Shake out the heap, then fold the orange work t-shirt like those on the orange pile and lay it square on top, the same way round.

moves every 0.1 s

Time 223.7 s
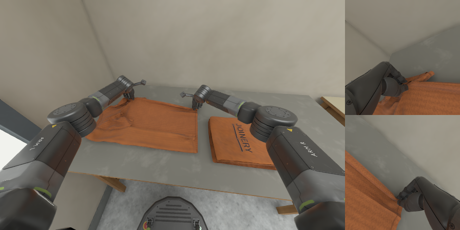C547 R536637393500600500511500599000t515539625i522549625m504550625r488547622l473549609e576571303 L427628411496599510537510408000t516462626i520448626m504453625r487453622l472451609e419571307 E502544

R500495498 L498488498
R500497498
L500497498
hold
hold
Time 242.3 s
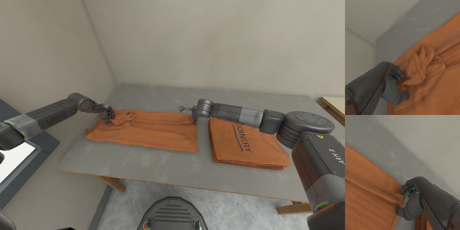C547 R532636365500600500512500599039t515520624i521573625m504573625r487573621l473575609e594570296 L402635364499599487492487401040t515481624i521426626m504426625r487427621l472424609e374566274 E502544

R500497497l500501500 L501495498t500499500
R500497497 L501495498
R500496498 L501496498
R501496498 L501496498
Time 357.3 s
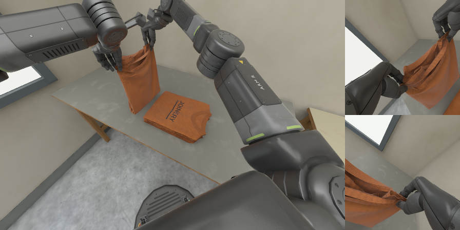C551 R469560412486598510419483556002t517534625i521553626m508549626r488547622l472549609e530535328 L444560361496598520567517428001t514463625i520446626m505448626r487453621l472451610e408524276 E478548

hold
hold
R503499496 L503499497
R507499495 L506499496
R511500494501500501500 L511499494501500501500
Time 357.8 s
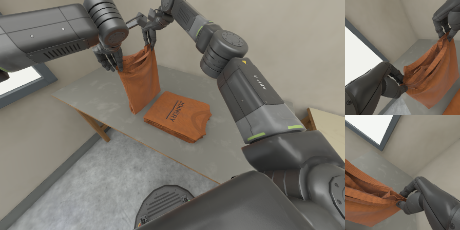C551 R470560411486599510419483556002t517534625i521553626m508549626r488547622l472549609e535535329 L445561360496598520567517428001t514463625i520446626m505448626r487453621l472451610e408524276 E478548

R514499493 L514499493
R516500491 L516499492
R515499491501500501500 L516499492501500500500
R514500492 L515499492
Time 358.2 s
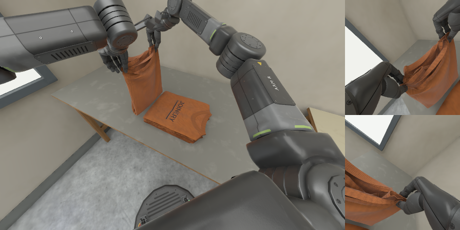C551 R476561409485598511419481556002t517534625i521553626m508549626r488547622l472549609e548537330 L451561358495598521567519429001t514463625i520446626m505448626r487453621l472451610e410523277 E478548

R514500492500500501500 L514499492501501501500
R514500492500500502500 L514499492
R514500491 L514500492501500501500
R515500491501500501500 L515500491
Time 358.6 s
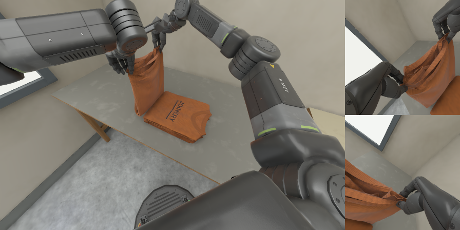C551 R482562406483598512420479556002t517534625i521553626m508549626r488547622l472549609e558538330 L457561355494597522567520428001t514463625i520445626m505448626r487453621l472451610e413523278 E478548

R514500491 L514500491
R514500492 L514500491
R514500492 L514501491501500500500
R514501491 L514501491e510495502
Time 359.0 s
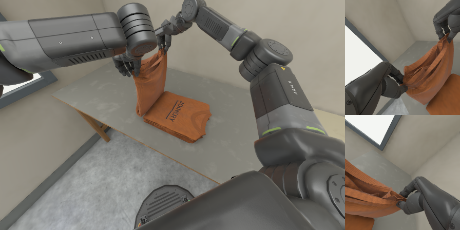C551 R488562403483598512420479556002t517534625i521553626m508549626r488547622l472549609e566540329 L463562352493597523567521429001t514463625i520445626m505448626r487453621l472451610e416523280 E478548

R514501491500500501500 L514501491e510495502
R514501491 L514501491500500501500e510498503
R514500491 L514501492
R513501491 L514502492
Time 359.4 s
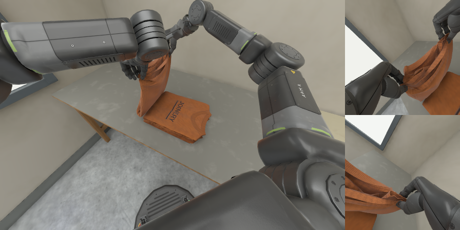C551 R493564400482598513420478556002t517534625i521553626m508549626r488547622l472549609e573541327 L469563349492597523567522429001t514463625i520445626m505448626r487453621l472451610e420522281 E478548

R514502492501500500500 L513503492501500500500
R513503492 L513504491501501500500
R513504492e517502493 L512504492
R513506492500500501500e515501494 L512505492
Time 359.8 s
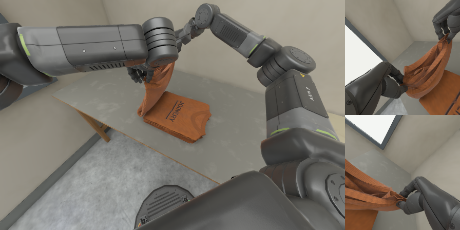C551 R499565398482597514420477556002t517534625i521553626m508549626r488547622l472549609e580542325 L474564347492597524566523429001t514463625i520445626m505448626r487453621l472451610e423522282 E478548

R512507492e516505493 L512507492
R511506492 L511507493501501501500
R511512492 L510511493
R511507494 L510507494
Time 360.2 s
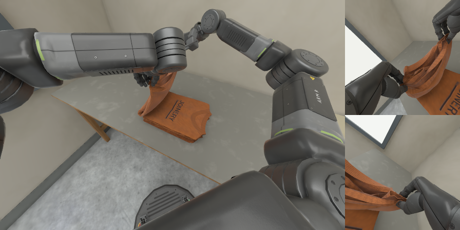C551 R504568395481597513421477556002t517534625i521553626m508549626r488547622l472549609e586543322 L479568344492597524565524428001t514463625i520445626m505448626r487453621l472451610e426523283 E478548

R510510493 L510510493
R510510493501499501500 L509511493e509502503
R509510494 L509511494501501500500
R508508495 L507508495
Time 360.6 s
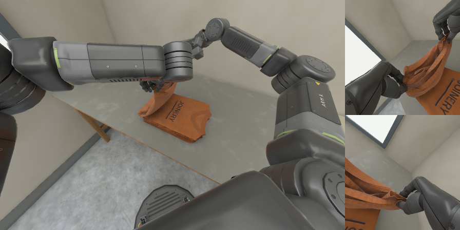C551 R508573393480597514420475555002t517534625i521553626m508549626r488547622l472549609e591546319 L483573342492597525565524428001t514463625i520445626m505448626r487453621l472451610e429525285 E478548

R505506496 L505507496
R502502497 L502502497
hold
hold
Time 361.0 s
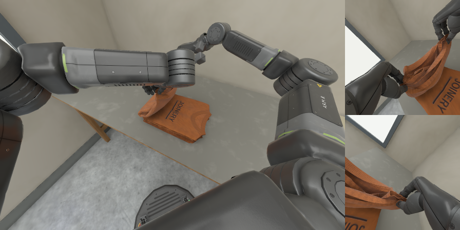C551 R510575392480597514420475555002t517534625i521553626m508549626r488547622l472549609e592547319 L485575342492596525565524428001t514463625i520445626m505448626r487453621l472451610e430526285 E478548

hold
hold
hold
L499498499
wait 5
R498498499 L499499499
L498499499 B499499500
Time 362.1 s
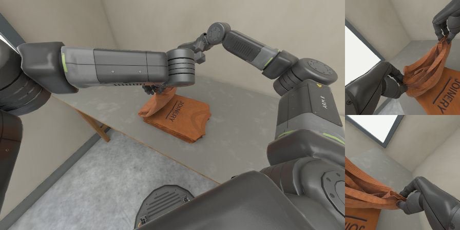C551 R509575393480597514420476555002t517534625i521553626m508549626r488547622l472549609e592547319 L485575342492596525565524428001t514463625i520445626m505448626r487453621l472451610e430526285 E478548

R496499500 L496499500 B498498500
R496499500 L495499500 B496497500
R494498501 L495498501 B495496500
R493498502 L493498501 B494495500
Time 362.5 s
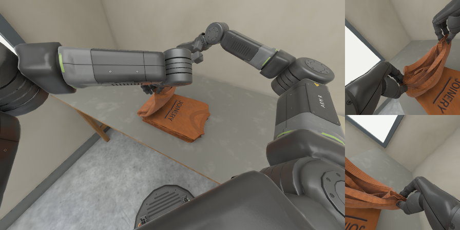C551 R508575393480597514420476555002t517534625i521553626m508549626r488547622l472549609e591547320 L483575343492596525565524428001t514463625i520445626m505448626r487453621l472451610e429526285 E478548

R492498502 L491498502 B494494500
R491499503 L490499504 B493493500
R489498504 L489499504 B492493500
R488498504 L488499504 B491492500
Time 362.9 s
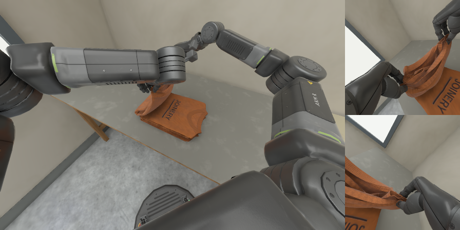C551 R504576395480597514420476555002t517534625i521553626m508549626r488547622l472549609e587547322 L479575345492597525565524428001t514463625i520445626m505448626r487453621l472451610e426527285 E478548

R487498504 L487498504 B490491500
R486498505 L487498505 B489490500
R486498505 L486499505 B488490500
R485498505 L485499506 B488490500
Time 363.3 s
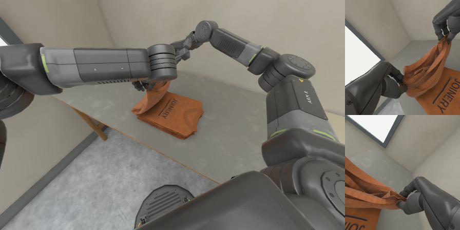C551 R499575398480597514420476555002t517534625i521553626m508549626r488547622l472549609e582547324 L473575347492597525565524428001t514463625i520445626m505448626r487453621l472451610e422527284 E478548

R484498506 L484499506 B488490500
R484498506 L483499506 B488489500
R484499506 L483499506 B487489500
R484499506 L484498506e493498497 B487488499
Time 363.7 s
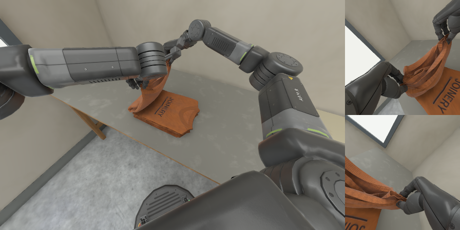C551 R492576401480597514420476555002t517534625i521553626m508549626r488547622l472549609e575547327 L467575351492597525565524428001t514463625i520445626m505448626r487453621l472451610e418528283 E478548

R484498506 L485498506 B487489499
R484497506 L485498506 B487489500
R484499506 L483499506 B487489500
R483499506 L483499506 B488489500
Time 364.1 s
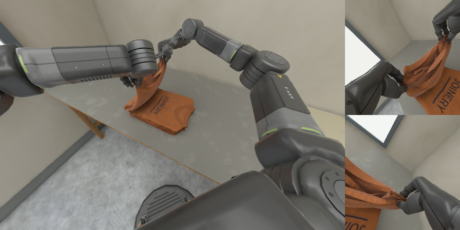C551 R486576404480597514420476555002t517534625i521553626m508549626r488547622l472549609e568547330 L461575354492597525565524428001t514463625i520445626m505448626r487453621l472451610e414528281 E478548

R485498506 L485499506 B488489500
R486498506 L485499506 B488490500
R487498505 L487498505 B489490500
R487498504 L488498504 B490491500
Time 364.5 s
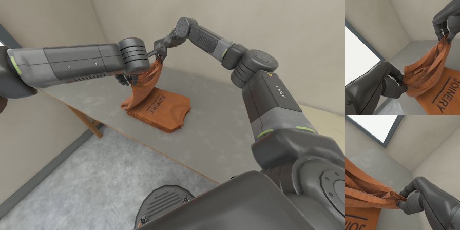C551 R481575407480597514420476555002t517534625i521553626m508549626r488547622l472549609e561547331 L456575357492596525565524428001t514463625i520445626m505448626r487453621l472451610e411529280 E478548

R487498504 L487498504 B491491500
R489499504 L488499504 B491492500
R490498503 L490498503 B492493500
R491499502 L491499502 B493494500
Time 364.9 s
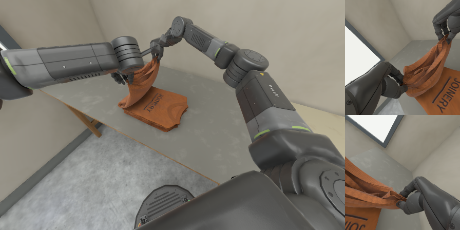C551 R476576409480597514420476555002t517534625i521553626m508549626r488547622l472549609e555547331 L451575359492597525565524428001t514463625i520445626m505448626r487453621l472451610e409529279 E478548

R492498501 L492498502 B494495500
R493499502 L493499502 B495496500
R495498501 L495499501 B496497500
R497498500 L496499500 B498498500
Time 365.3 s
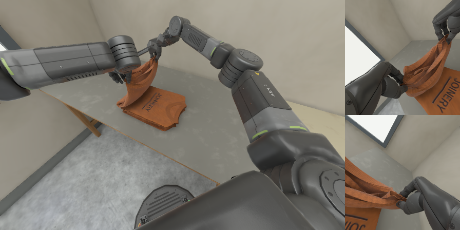C551 R474576411480597514420476555002t517534625i521553626m508549626r488547622l472549609e551546332 L449575360492596525565524428001t514463625i520445626m505448626r487453621l472451610e408530279 E478548

R498498499 B499498500
hold
R499499499
hold
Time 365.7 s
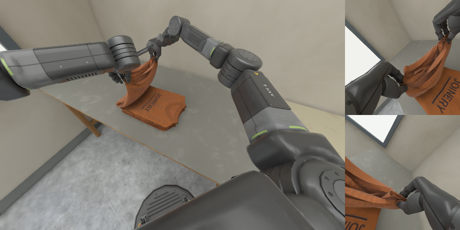C551 R474576411480597514420476555002t517534625i521553626m508549626r488547622l472549609e551546331 L449575360492596525565524428001t514463625i520445626m505448626r487453621l472451610e408530278 E478548

hold
hold
R500498498
Re500496499
Le502496500
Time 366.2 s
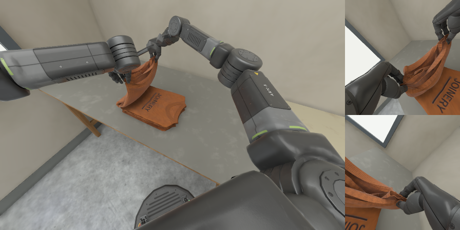C551 R474576411480597514420476555002t517534625i521553626m508549626r488547622l472549609e551546331 L449575360492596525565524428001t514463625i520445626m505448626r487453621l472451610e408530278 E478548

hold
hold
R500498498 L499499498
hold
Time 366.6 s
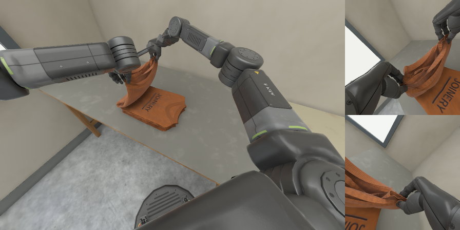C551 R474576411480597514420476555002t517534625i521553626m508549626r488547622l472549609e551545332 L449575360492596525565524428001t514463625i520445626m505448626r487453621l472451610e408529278 E478548

hold
hold
hold
hold
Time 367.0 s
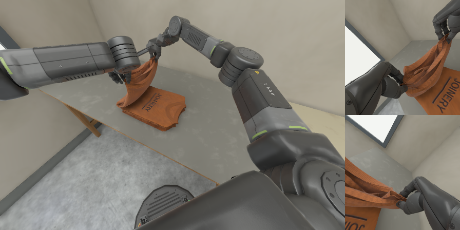C551 R474576411480597514420476555002t517534625i521553626m508549626r488547622l472549609e551545331 L449575360492596525565524428001t514463625i520445626m505448626r487453621l472451610e408529278 E478548

hold
R499499498
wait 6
R502500497 L502500497
R505502496501500501500 L505503496501500501500
R509505494 L508506495
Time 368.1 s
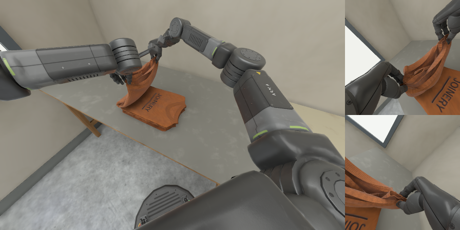C551 R475577410479597515420475555002t517534625i521553626m508549626r488547622l472549609e553546331 L450576360491596526565525428001t514463625i520445626m505448626r487453621l472451610e409529278 E478548

R511507493501500501500 L511508494502500501500
R511509493501499502500 L512510493502499501500
R511509493 L511510492
R511509493501500502500 L510510493501499501500
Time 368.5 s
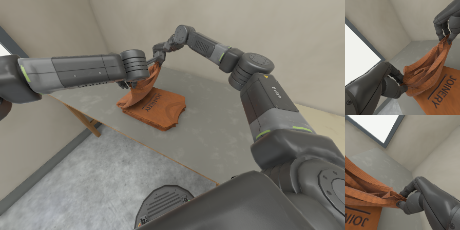C551 R479581408477596515421473554002t517534625i521553626m508549626r488547622l472549609e560549331 L454580357490596527565527429001t514463625i520445626m505448626r487453621l472451610e411531280 E478548

R510508493 L510509493501500502500
R510509493501499501500 L511510493502500502500
R511509493501499501500 L511510493
R511509493501500502500 L510511493501500501500
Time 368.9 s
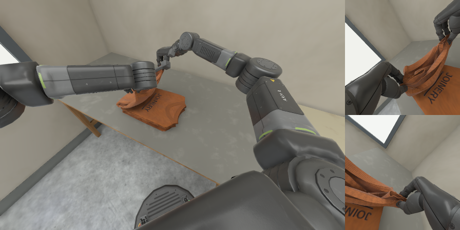C551 R484585406475595517421470554002t517534625i521553626m508549626r488547622l472549609e567552330 L459585355488595529565530430001t514463625i520445626m505448626r487453621l472451610e414533282 E478548

R510509493501500502500 L510510493501500501500
R510510493501499502500 L510510493502499501500e510503505
R511510493502499501500 L510510493502499501500
R511510493502500502500 L510510493502500502500
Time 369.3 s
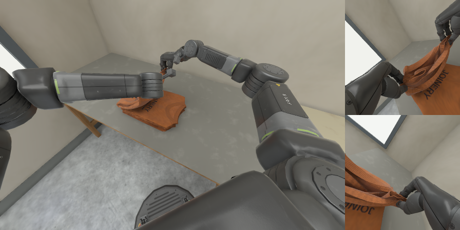C551 R488590404473595519421467552002t517534625i521553626m508549626r488547622l472549609e574555328 L463590353486594531565533431001t514463625i520445626m505448626r487453621l472451610e417535284 E478548

R510510493501500502500 L511510493502500502500
R510510493501500502500 L510511493502500502500
R509510494501499502500 L510511493502500501500e508513505
R510510494502499502500e513506495 L509511493502500502500e507520504
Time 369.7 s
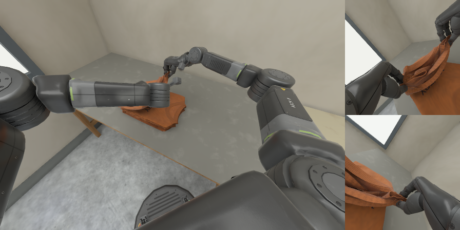C551 R492594402470593520422464552002t517534625i521553626m508549626r488547622l472549609e579558325 L467594351483593534564536432001t514463625i520445626m505448626r487453621l472451610e421538286 E478548

R510511493502499502500 L510511493502500502500e506524505
R510509493502500503500 L510510494502500502500e506524504
R510511493 L510511493502500501500e507527504
R510511494501500502500 L509512493502500502500e507527503
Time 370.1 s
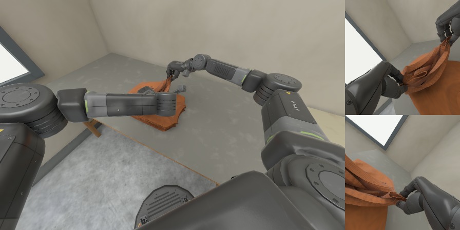C551 R496599400467592522423461551002t517534625i521553626m508549626r488547622l472549609e585560323 L471599349481591536563539433001t514463625i520445626m505448626r487453621l472451610e423548288 E478548

R509511494501499502500 L509512493502500502500e507526502
R509511494502499503500 L509510494503500502500e508525501
R509511494 L509511494e509524501
R508509495501500502500 L507509495502500501500e507520500
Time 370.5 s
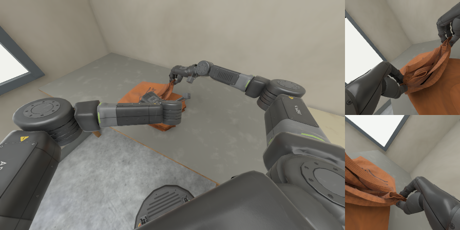C551 R500604398464590523424457549002t517534625i521553626m508549626r488547622l472549609e589564320 L475604347479590538562543434001t514463624i520445626m505448626r487453621l472451610e426558288 E478548

R505506495501500501500 L505506496e506515500
L502502497501500501500e504508500
hold
hold
hold
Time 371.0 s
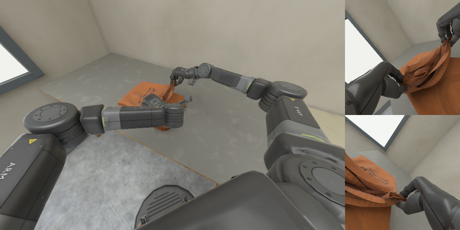C551 R501606398464590524424456549002t517534625i521553626m508549626r488547622l472549609e590565319 L476606346477589539562544435001t514463624i520445626m505448626r487453621l472451610e427562288 E478548

hold
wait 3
R501500498 L501501498
R503503497501499501500 L503503497501500500500e504510499
R505506496501499502500 L505506496502500501500e507515499
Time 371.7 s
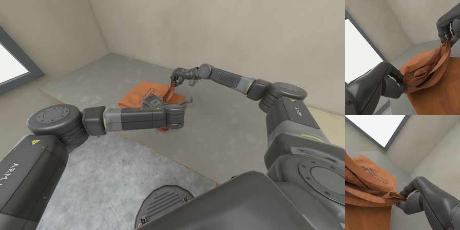C551 R502607397463590524424456548002t517534625i521553626m508549626r488547622l472549609e591566319 L477607346477589539562544435001t514463624i520445626m505448626r487453621l472451610e428564288 E478548

R507508496501499502500 L506508495502499502500e509516499
R507508496501499502500 L507509495502499502500e511515499
R507508496502499502500 L507508495502499502500e511515499
R507508496502499502500 L507509494e510515498
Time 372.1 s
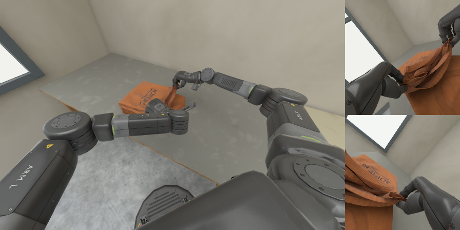C551 R505611396460588525425453546002t517534625i521553626m508549626r488547622l472549609e593569316 L479611345474587541561548437001t514463624i520445626m505447626r487453621l472451610e431570288 E478548

R507509495501499502500 L506509494502499501500e510515498
R507508496501499502500 L506509495502499501500e510514498
R507509496501499502500 L506510495502499502500e510513498
R507509496502499502500 L506509495502499502500e511507499
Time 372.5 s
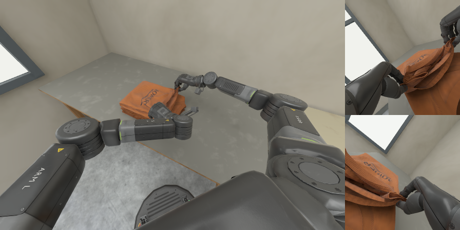C551 R508615395457586526426450545002t517534625i521553626m508549626r488547622l472549609e595574314 L482615343472586543561551439001t514463624i520445626m505447626r487453621l472451610e435576287 E478548

R507508496502500502500 L506509495502499502500e511501500
R507509496501500502500 L506509495502500502500e511498502
R507509497501500503500 L505509495502500502500e510497502
R507510497 L505509495502500501500e510497502
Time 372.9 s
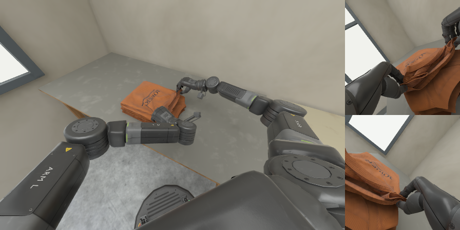C551 R511619394454584527428446544002t517534625i521553626m508549626r488547622l472549609e596578311 L484619342469584545560554441001t514463624i520445626m505447626r487453621l472451610e439576287 E478548

R506508497502500502500 L505509495502500501500e510498501
R505507497 L504507495e509498501
R504505497501500502500 L503505496501500501500
R502502498501500501500
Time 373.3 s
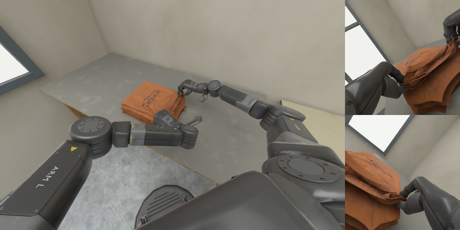C551 R513622394452583529429444543002t517534625i521553627m508549626r488547622l472549609e597582309 L486622341468582547559556442001t514463624i520445626m505447626r487453621l472451610e442575287 E478548

hold
L500499498
hold
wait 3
R500499499500500499500i498480491m497490494 Lm499510495
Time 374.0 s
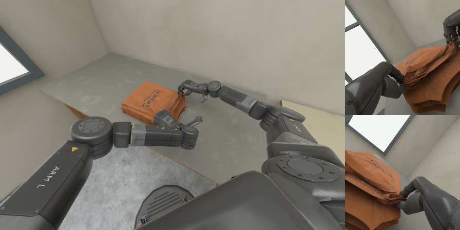C551 R513622394452583529429444543002t517534625i521553627m508549626r488547622l472549609e597583308 L486622341468582547559556442001t514463624i520445626m505447626r487453621l472451610e442575287 E478548

Rt501523491i499490496m496497497r499506501l499506501 L501499498t503480491i500510495m499503497r500494501l499494501
R501498498499500499500t499502498i500505499m498511500r499518501l497516501 L501499498499501499500t502501498i501492500m499490499r500487501l498483501
R501498498499500499500t499487500i500515500m499519500r499522501l500525500 Lt501517501i500486500m500485500r500475502l500476500e499505498
Rt499483500i499517498m500522499r500519499l501520499 L500498499499500499500t501520501i500487499m500481500r500482500
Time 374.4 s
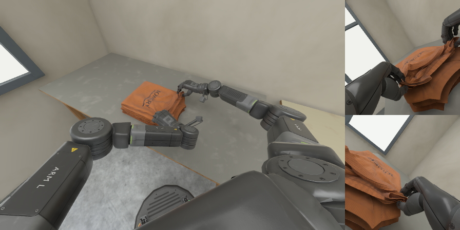C551 R513623393453584528428445543017t516530624i521564627m504562626r487565623l471568610e597582309 L487623340469583546559555440018t515469624i521435626m504437625r487435623l471432611e442576287 E478548

R500498499500500499500t499482500i499516498r501510499l502511499 L500499498499500499500t500518501i500487499m500486500r501490499l502490499
R500498498499500498500t499492500i500508498r501506499l501504499 Lt500507500i500493499r500495499l501495499e500504499
Ri500502500 L500499498499501499500i500497500m500498500
R500499498 Le500506498
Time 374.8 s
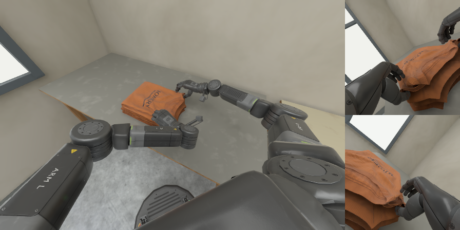C551 R514622393455585527427447544039t515520624i521575625m504574625r488574622l472575609e597580309 L487622340471584545559553439039t515480624i521426625m504426625r487427622l472424609e441578287 E478548

R501498498500500499500t500499500l500501500 L501499499499500499500
Ri500499500 Lr500499500
R501498499500500499500 L501499498500500499500e500505499
R500499499499500499500t500501500 Le499507498
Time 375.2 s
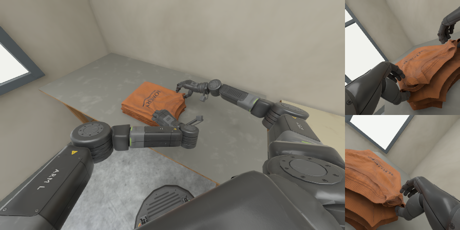C551 R514622393456586527427448544039t515519624i521574625m504574625r488574622l472576609e597580309 L487622340472585544560552439038t515480624i521427625m504427625r487426622l472424609e441579286 E478548

R500498498 L500499498499500499500
R500498498499500499500 L501498499499501499500e500505498
R501498498500500498500 L501498498499501499500e500506498
R500498498500500499500 L500499498
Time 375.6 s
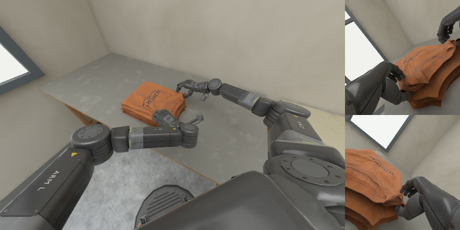C551 R515622393457587526426450544038t515520624i521574625m504574625r488574622l472576609e598578309 L488622339473586543560550438038t515480625i521427625m504427625r487426622l472424609e440582285 E478548

hold
Lt500499500
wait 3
R502499498500500499500 L502499498499500498500t499500500
R505498496499501498500 L505498496498501497500e502507497
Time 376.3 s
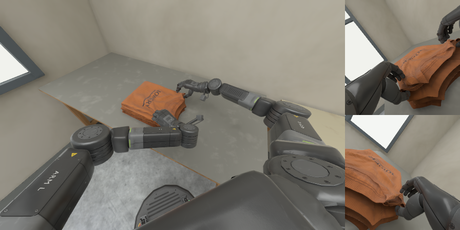C551 R515622392457587526426450545038t515520624i521574625m504574625r488574622l472576609e598578309 L488622339474587543561549438037t515479625i521427625m504427625r487426622l472424609e440582285 E478548

R509497494498501496500 L509498494497502495500e502512494
R512497493497501495500 L511498493495503494500t500501500e502515493
R513497493497501495500 L511497492494503493500
R513497492497502494500 L511497492494503492500
